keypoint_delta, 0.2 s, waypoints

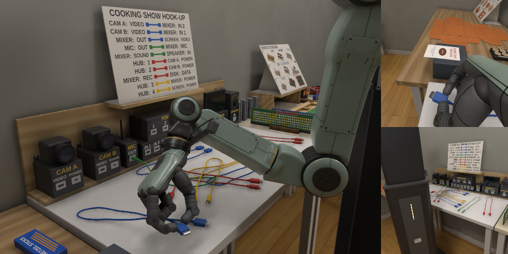R -25 373 556, 34 88 -34, -78 6 -62, 6, tips 23 38 129, 25 72 131, 8 54 76, -13 52 67. Base. Camera 426, 0 27 96, 100 1 0

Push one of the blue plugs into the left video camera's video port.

R502496499474501476478500491t504523489i504477484m500500500r500500500
